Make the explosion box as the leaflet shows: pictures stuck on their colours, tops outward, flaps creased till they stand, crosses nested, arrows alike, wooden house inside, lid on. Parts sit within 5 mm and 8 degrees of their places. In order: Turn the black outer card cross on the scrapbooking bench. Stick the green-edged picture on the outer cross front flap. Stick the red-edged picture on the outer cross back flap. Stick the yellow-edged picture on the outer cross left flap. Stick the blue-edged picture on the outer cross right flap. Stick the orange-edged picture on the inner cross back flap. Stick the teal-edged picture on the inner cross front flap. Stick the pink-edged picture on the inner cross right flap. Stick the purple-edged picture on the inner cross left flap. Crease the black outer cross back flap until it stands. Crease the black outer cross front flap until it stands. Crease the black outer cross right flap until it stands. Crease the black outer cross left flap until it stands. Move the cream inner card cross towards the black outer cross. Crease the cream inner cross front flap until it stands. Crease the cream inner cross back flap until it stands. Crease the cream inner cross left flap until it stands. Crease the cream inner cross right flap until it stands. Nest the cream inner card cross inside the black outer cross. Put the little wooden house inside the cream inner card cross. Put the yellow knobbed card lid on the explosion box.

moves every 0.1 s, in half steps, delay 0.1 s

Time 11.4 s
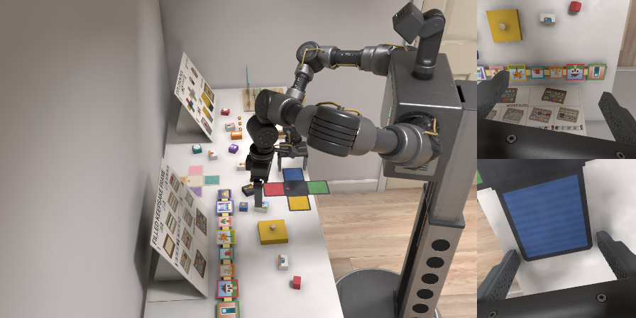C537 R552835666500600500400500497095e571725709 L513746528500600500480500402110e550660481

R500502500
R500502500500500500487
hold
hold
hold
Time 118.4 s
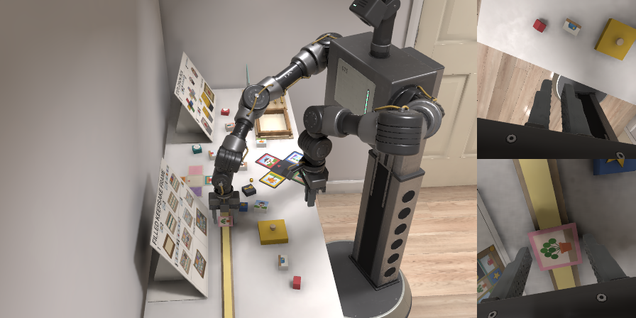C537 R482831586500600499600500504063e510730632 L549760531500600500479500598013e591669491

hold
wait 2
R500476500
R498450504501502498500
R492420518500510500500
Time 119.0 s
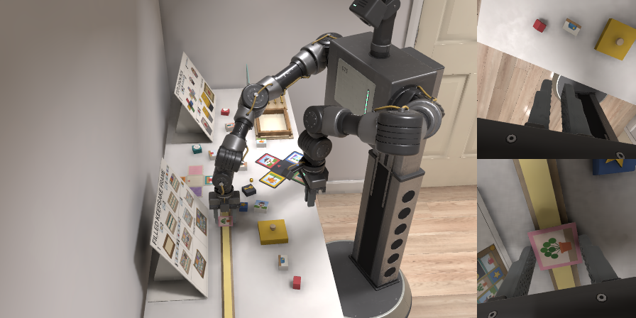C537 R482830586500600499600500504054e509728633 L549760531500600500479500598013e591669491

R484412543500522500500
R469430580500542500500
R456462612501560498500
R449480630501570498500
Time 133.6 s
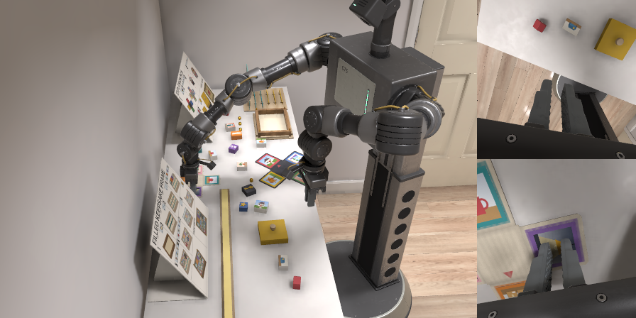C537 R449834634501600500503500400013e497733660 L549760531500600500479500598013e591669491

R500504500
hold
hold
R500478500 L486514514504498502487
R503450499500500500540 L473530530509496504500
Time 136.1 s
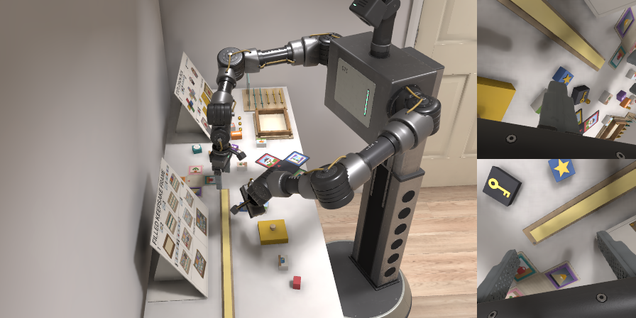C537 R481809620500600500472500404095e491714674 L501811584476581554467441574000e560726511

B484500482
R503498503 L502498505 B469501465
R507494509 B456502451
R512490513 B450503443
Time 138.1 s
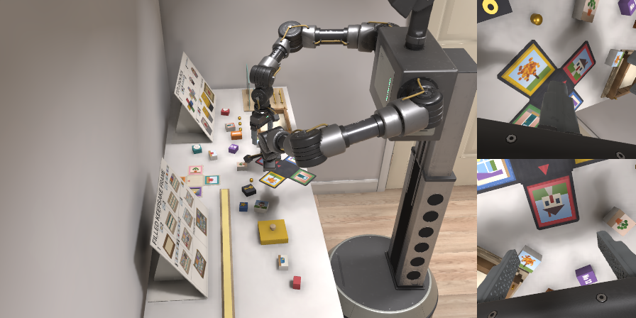C537 R521808688500600499436500424095e552714734 L525811647500581559500441581000e550726556

hold
hold
R500500498
hold
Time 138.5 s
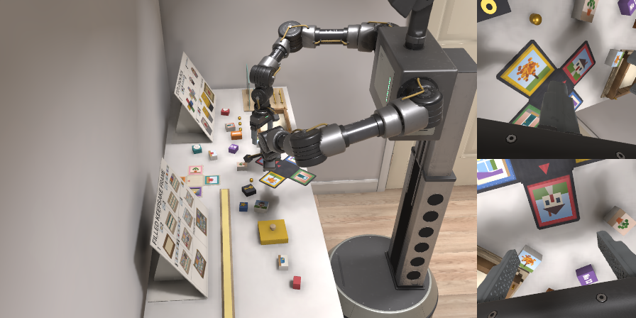C537 R521808688500600499436500424095e552714734 L524811647500581559500441581000e550726556

L502500502
L502500500
R502500498500498500500 L506500500500498500500
L506498500
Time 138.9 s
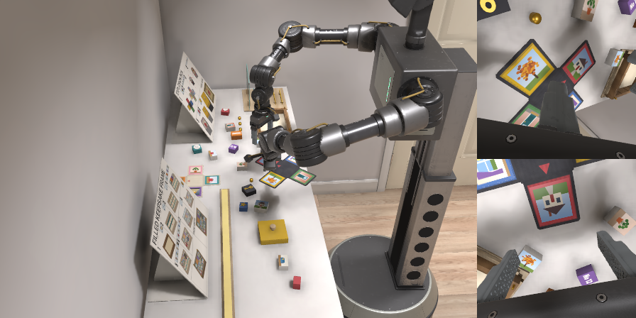C537 R521808689500600499436500424095e552714734 L525811647500581559500441581000e550726556

R502498498
hold
hold
hold
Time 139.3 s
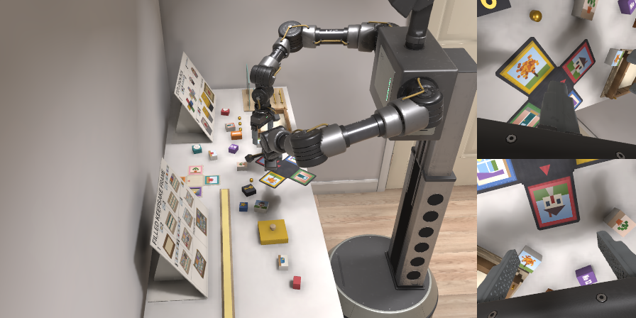C537 R521808688500600499436500423095e552714734 L526811647499581559500441581000e550726556

R500524498502500500500 L500524498
R500550496 L500550498
R500568496 L500570496
R496572498 L498572496
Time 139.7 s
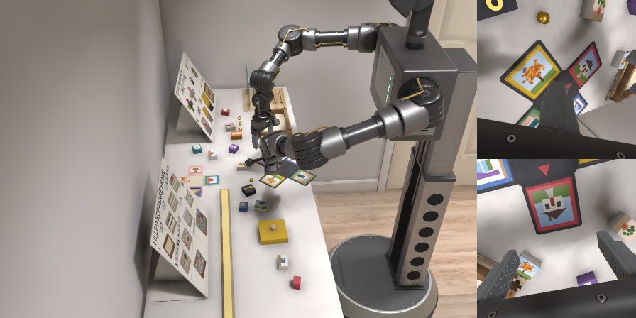C537 R521815688500600500436500423095e552717732 L526818647500581559500441581000e550730557

R498572500 L498564498500500500500
R500566500 L498552498
R502556498 L500528500500500500500
R502546500
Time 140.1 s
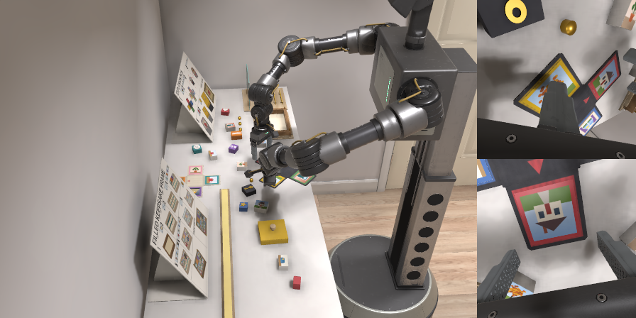C537 R521829687501600500436501423095e553727728 L525830647500581559500441581000e552738560

R500530500 L500500498
R500516500
hold
R500504500
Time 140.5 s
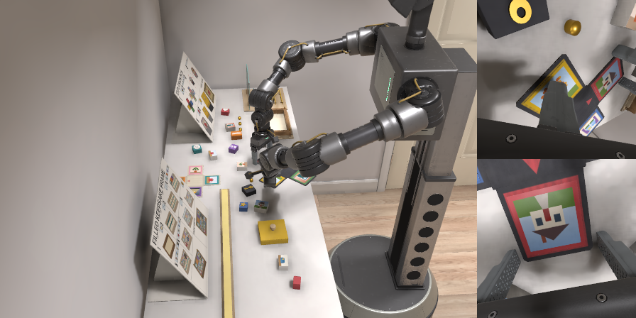C537 R521835687500600500436500423094e554732726 L525831646500581559500441581000e553739561

hold
R500504500502500500482
hold
hold
hold
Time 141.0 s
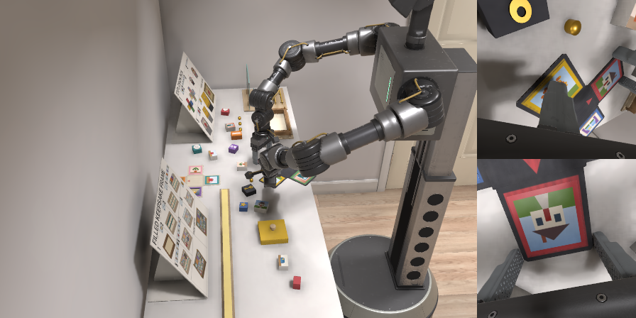C537 R521834687500600501436500423085e554732726 L525831646500581559500441581000e553739561

hold
hold
R500494500508502510490
R502484500517500520500
R502476498523500525500
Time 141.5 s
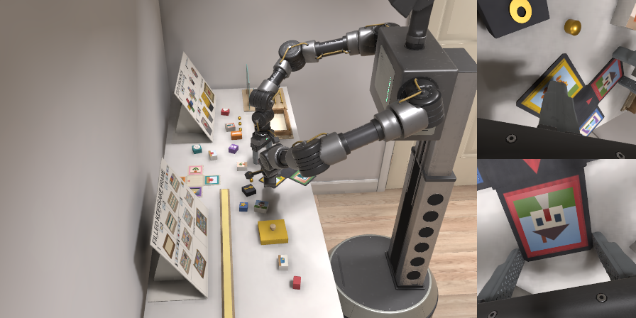C537 R521834688497600502436500423084e553731726 L525831646500581559499441581000e553739561

R504472496525500529500
R506472494527500531500e489484458
R508474496527500531500e488486444
R508476494527500531500e490492430
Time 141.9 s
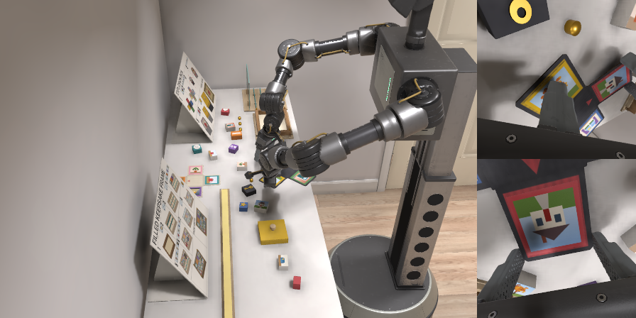C537 R522829687478596519436500423084e552728722 L525831646500581559499441581000e553739561

R510476492527500531500e491488410
R510476492527500531500e495482390
R510476490527500529500e503488382
R506486494519500519500e506498420
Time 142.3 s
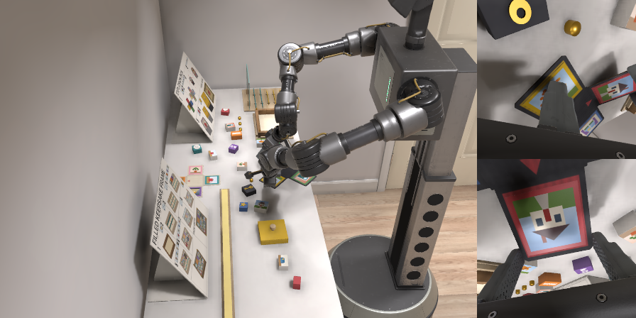C537 R524824685457583535436500423084e550725705 L525831647500581559499441581000e552739561

R502494498
hold
hold
hold
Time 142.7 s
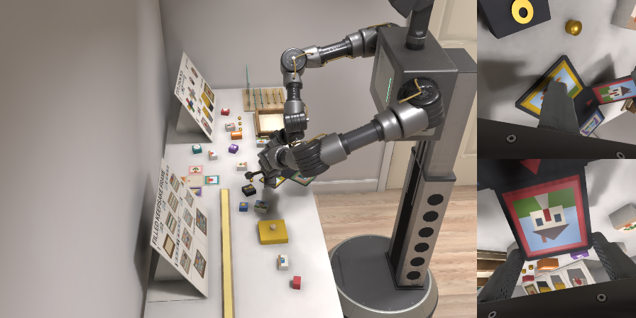C537 R524822685450576541436500423084e551725695 L525831646500581559499441581000e553739561

hold
hold
R500500500500500500511
hold
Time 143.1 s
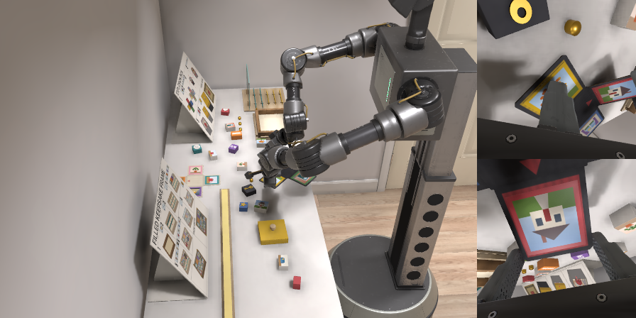C537 R524822685450576541436500423084e551725695 L525831646500581559499441581000e552739561

hold
hold
R500500500500500498500
R498498504494500492500
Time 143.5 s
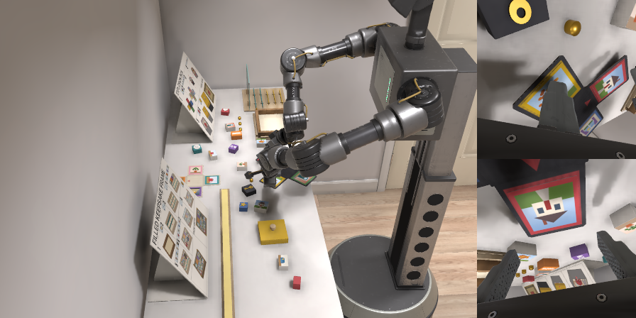C537 R524822685451576541436500423095e551725695 L525831646500581559499441581000e552739561

R494498510488500484500
R489496518479500475500 L500500502
R487496522471502467500
R483492526465502461500
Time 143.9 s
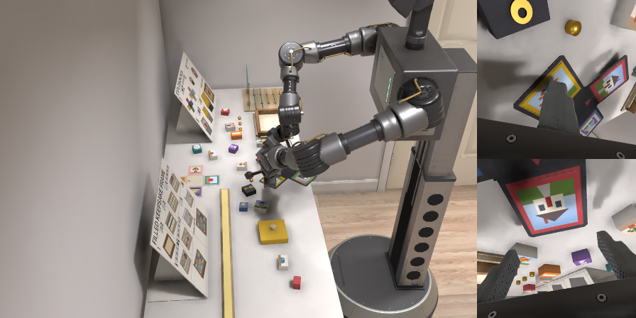C537 R523822686459584535436501423095e549721704 L525831646500581559499441581000e553739561

R485490524463500457500
R485488522465498459500
R487488518469498465500
R488490512475500475500
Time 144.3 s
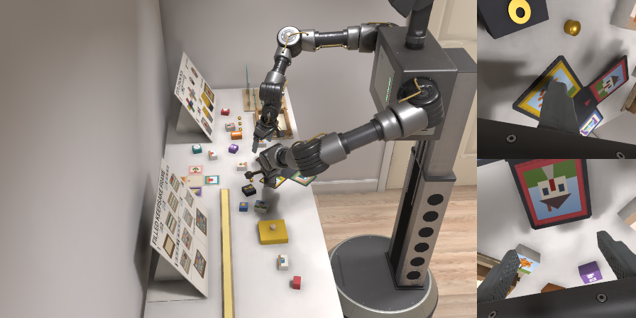C537 R520820692486598513436501423095e550715726 L525831647500581559499441581000e552739561

R492492510483500482500
R498496504492500490500
hold
hold
